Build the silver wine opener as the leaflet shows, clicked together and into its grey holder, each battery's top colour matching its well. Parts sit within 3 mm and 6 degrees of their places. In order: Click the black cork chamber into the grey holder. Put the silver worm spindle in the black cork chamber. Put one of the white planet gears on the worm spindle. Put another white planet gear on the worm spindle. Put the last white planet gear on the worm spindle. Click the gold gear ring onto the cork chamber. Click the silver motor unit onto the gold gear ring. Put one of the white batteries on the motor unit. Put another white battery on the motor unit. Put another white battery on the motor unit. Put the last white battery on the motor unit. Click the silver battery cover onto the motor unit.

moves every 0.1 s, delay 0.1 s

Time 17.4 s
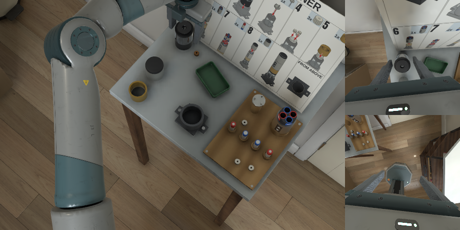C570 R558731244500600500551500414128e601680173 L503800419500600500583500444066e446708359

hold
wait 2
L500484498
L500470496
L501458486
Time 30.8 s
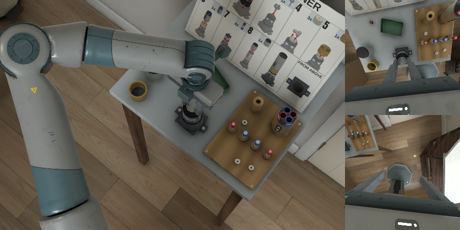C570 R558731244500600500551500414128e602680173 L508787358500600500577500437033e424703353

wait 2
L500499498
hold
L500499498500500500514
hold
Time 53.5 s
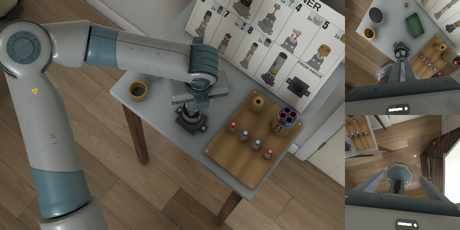C570 R558731244500600500551500414128e602680173 L509782353500600500598500519013e427694350

L500501499
L499503499
L499505499
L499505499
L500505498
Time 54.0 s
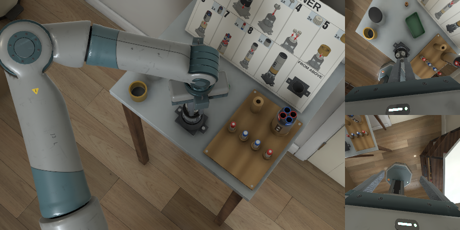C570 R558731244500600500551500414128e602680173 L509783353500600500598500519013e427695350

L500505498
L500506498
L500506499
hold
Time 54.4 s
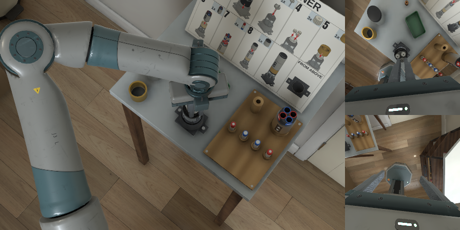C570 R558731244500600500551500414128e602680173 L509785353500600500598500519013e427695351

hold
hold
hold
hold
L499500499500500500510
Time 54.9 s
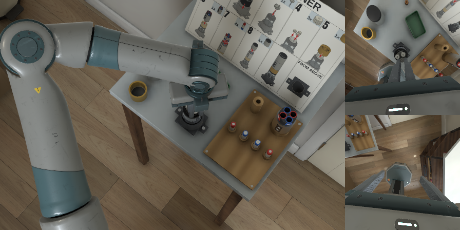C570 R558731244500600500551500414128e602680173 L509786353500600500598500519013e427696351

hold
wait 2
L500498498
hold
hold
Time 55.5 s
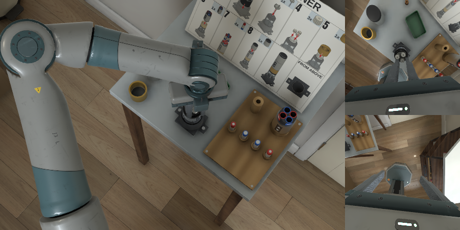C570 R558731244500600500551500414128e602680173 L509787354500600500598500519023e427696351

L499485499
L496472501500502500500
L489465505500506500500e483501495
L481468509500511500540
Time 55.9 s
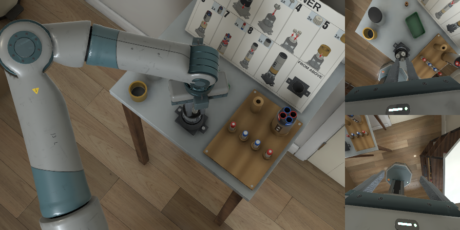C570 R558732244500600500551500414128e602680173 L509782354500600500598500518023e427695350

L472480515500517500540
L465493520500521500535
L461506523500523500500
L460514522500523501500
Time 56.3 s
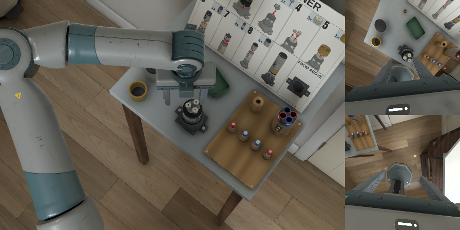C570 R558731244500600500551500414128e602680173 L501776359501600500600499501072e417701350

L467516518500520501500
L474515514501516501500
L480513510501512501500e488546505
L482511509501510501500e490539503
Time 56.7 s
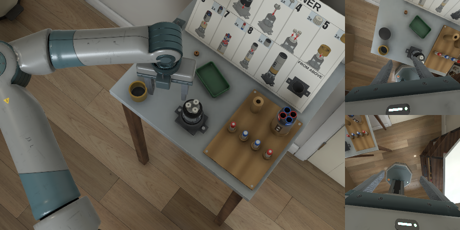C570 R558731244500600500551500414128e602680173 L491781365501600499598499480072e407718351

L483511508500510501500e491531501
L482513509500511501500e488508495
L478517511500514501500e482486488
L473521513501515501500e481473484
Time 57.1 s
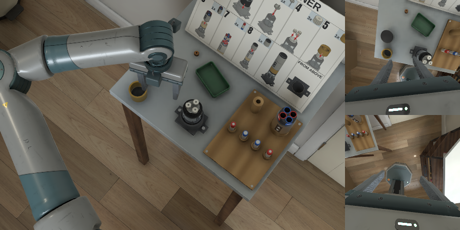C570 R558732244500600500551500414128e602680173 L486785368500600499595499469072e404728352

L469526516501518500500
L465531519501520500500
L466532519500518500500
L469530517500513500500
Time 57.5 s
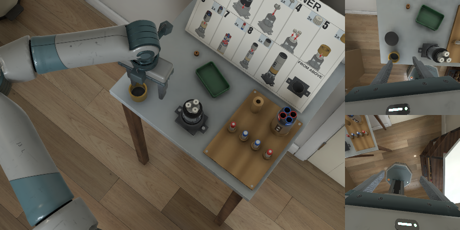C570 R558731244500600500551500414128e602680173 L477793373500600500588500452072e398719346

L478522511
L486514506501504500500
L493507502
hold
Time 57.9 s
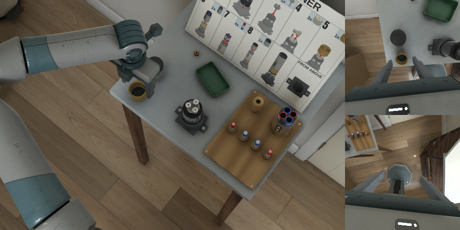C570 R558731244500600500551500414128e602680173 L470801377500600499583500444072e394715343

hold
hold
hold
L500507499
L500515499
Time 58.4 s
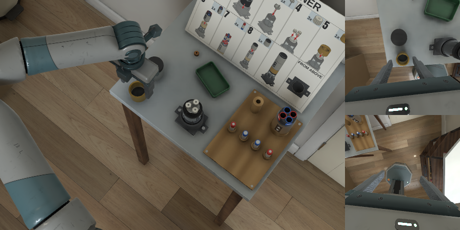C570 R558731244500600500551500414128e602680173 L470801377500600500583500444072e394715342

L500520499
L500518499
L500511499
hold
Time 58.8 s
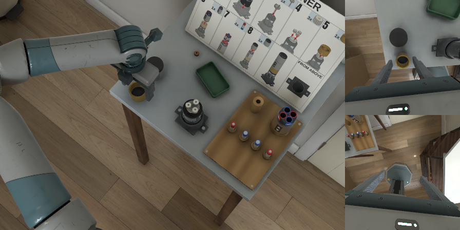C570 R558731244500600500551500414128e602680173 L470807377500600500583500444072e395717344

hold
hold
L499500499500500500467
hold
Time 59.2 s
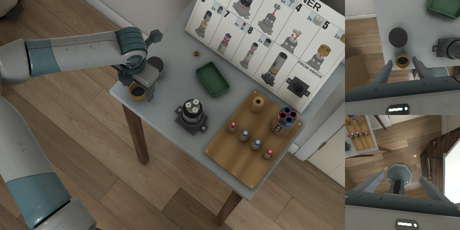C570 R558731244500600500551500414128e602680173 L470808377500600500583500444067e395717344

hold
hold
L500499498
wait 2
L500486499
L500473498
L502455498
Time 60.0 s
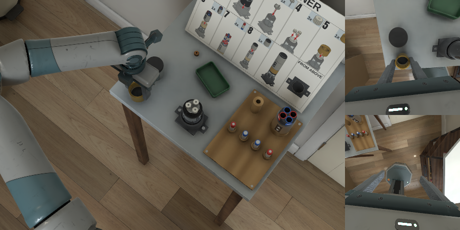C570 R558731244500600500551500414128e602680173 L470808377500600500583500444051e395717344

L506444495
L514438491
L522440487
L527451484
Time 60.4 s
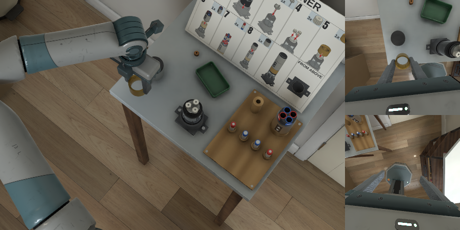C570 R558731244500600500551500414128e602680173 L472793376500600500583500444051e394714342

L529464484
L529474484
L528480484
L527484484e521495511
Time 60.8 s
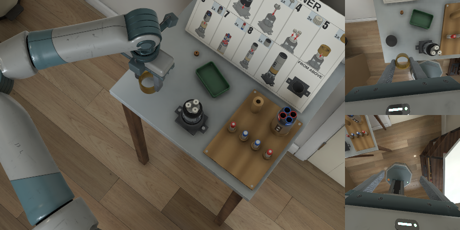C570 R558731244500600500551500414128e602680173 L480780372500600500583500444051e399719347

L527488483e522468503
L529490482e523452498
L533492481e528449497
L541495478e536451499
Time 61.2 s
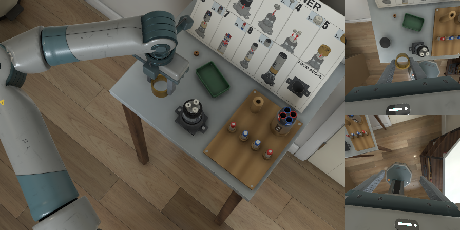C570 R558731244500600500551500414128e602680173 L488776368499600500583501444051e406714350

L545498476
L544501476
L536503480
L525503485
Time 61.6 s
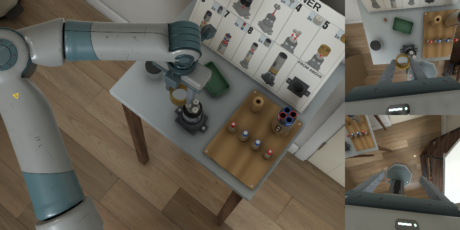C570 R558731244500600500551500414128e602680173 L501775361499600500583501444051e418699349

L514502491
L507501495
hold
hold
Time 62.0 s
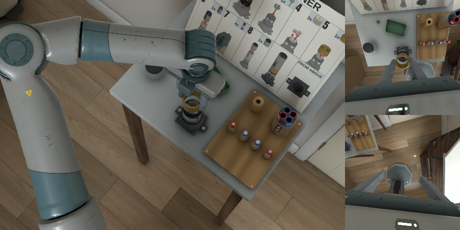C570 R558731244500600500551500414128e602680173 L508776358500600500583500444051e424695349

hold
hold
hold
L499505498
L499511498
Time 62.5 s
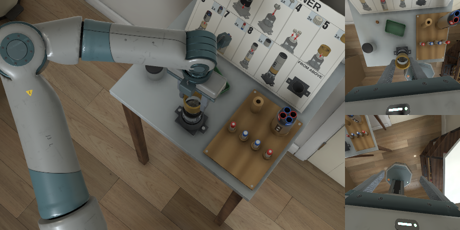C570 R558731244500600500551500414128e602680173 L508777358500600500583500444051e424695349

L499512498
hold
hold
hold
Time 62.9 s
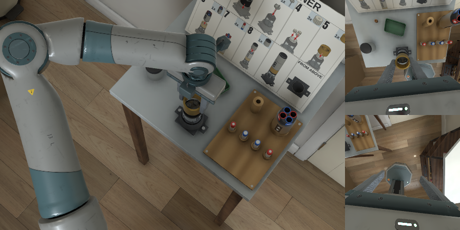C570 R558731244500600500551500414128e602680173 L508780358500600500583500444051e425696350

hold
L500506499
L500513499
L499517499
L499516499
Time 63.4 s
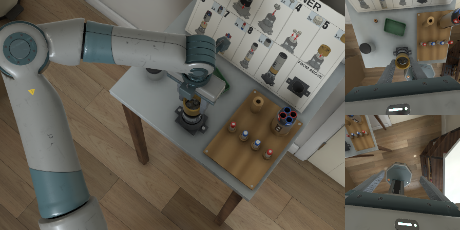C570 R558731244500600500551500414128e602680173 L508782358500600500583500444051e425696350

L499513499
L498511499
hold
L498510499500500500500
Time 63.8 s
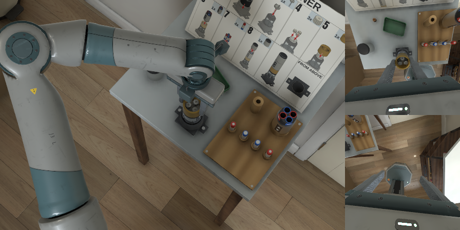C570 R558731244500600500551500414128e602680173 L508785358500600500583500444051e425697351

L499506499
L499502499
L499498498
L499495498
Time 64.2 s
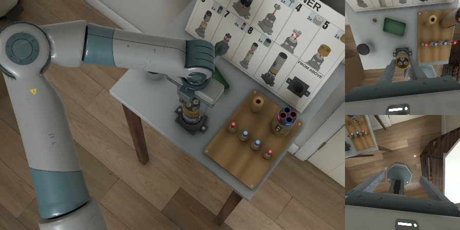C570 R558732244500600500551500414128e602680173 L508785358500600500582500443051e425698351

hold
hold
R499499497 L500494498
hold
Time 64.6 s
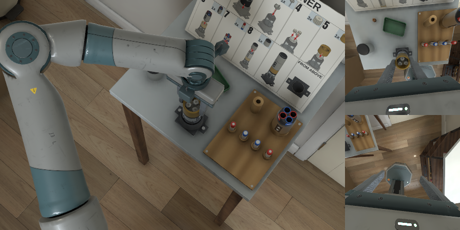C570 R558731245500600500551500414128e602680173 L508785358500600500582500443051e425698351

hold
hold
L500495498500499500515
L499496498
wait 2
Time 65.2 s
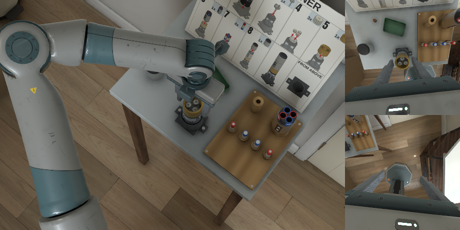C570 R558731244500600500551500414128e602680173 L508784358501600500583500444066e425697351

hold
hold
hold
hold
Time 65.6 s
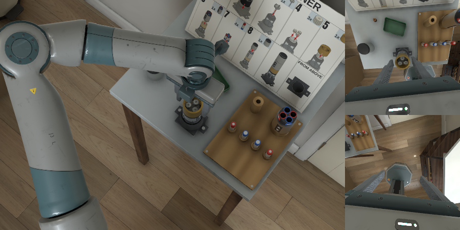C570 R558732244500600500551500414128e602680173 L508785358500600500583500444066e425697351

hold
L500499499
hold
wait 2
L501488498
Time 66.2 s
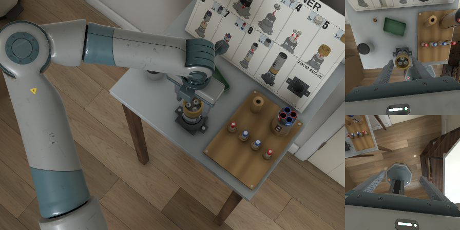C570 R558732244500600500551500414128e602680173 L508785358500600500583500444066e425697351

L504479498
L516473497
L531475496500500500504
L549482494
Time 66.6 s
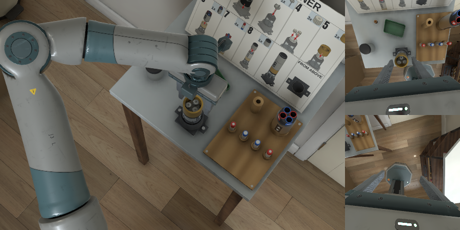C570 R558731244500600500551500414128e602680173 L510779358500600500583500444066e426695350

L563490492
L572497491
L576501491
L577505491e581494496
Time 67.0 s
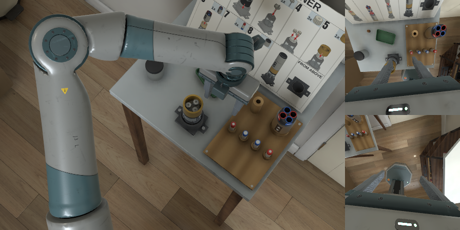C570 R558732244500600500551500414128e602680173 L528776356499600500583501444070e444685349

L576507491e576508500
L574509491e573514499
L571510491e568521500
L562509492e559523500
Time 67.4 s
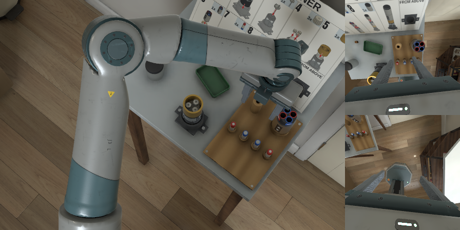C570 R558732244500600500551500414128e601680173 L552779354499600500583501444070e468685348

L552508493e549521499
L535506495
L522504497
hold
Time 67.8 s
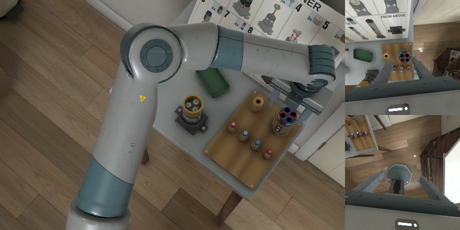C570 R558732244500600500551500414128e601680173 L567781352499600500583500444070e484690347

hold
hold
hold
L500509499
L500518499
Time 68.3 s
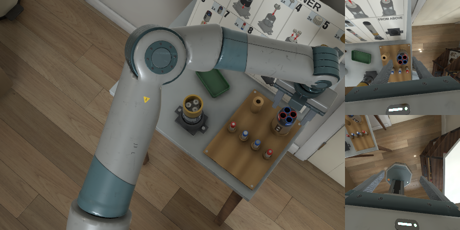C570 R558731244500600500551500414128e601680173 L569782352500600500583500444070e486691347

L499526499
L499529499
L499529499
L499528498
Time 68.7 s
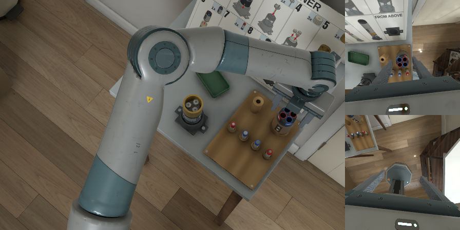C570 R558732244500600500551500414128e601680173 L569788352500600500583500444070e488694348

L499524498
L500519498
L500512499
hold
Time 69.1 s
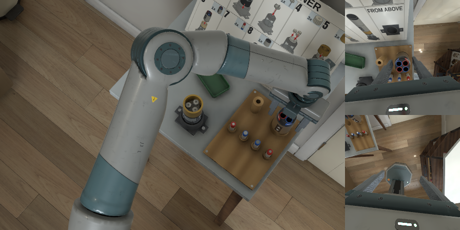C570 R558732244500600500551500414128e601680173 L569797352500600500583500444070e489697349

hold
hold
L499499498500501500469
hold
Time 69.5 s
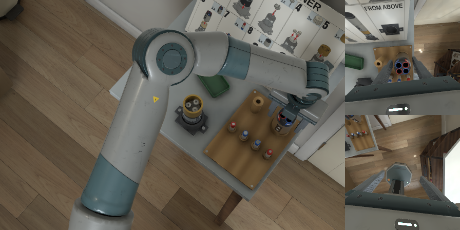C570 R558732244500600500551500414128e601680173 L569799352500600500583500444070e490698349

hold
hold
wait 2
L500484499
L498470499
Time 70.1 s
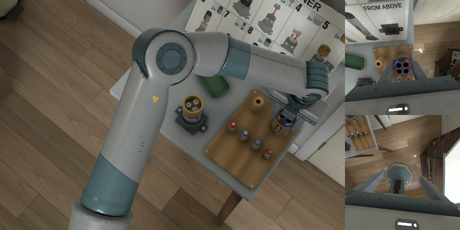C570 R558732244500600500551500414128e601680173 L569799352500600500582500443051e490698349

L489454500
L476446501
L461444502
L449447503
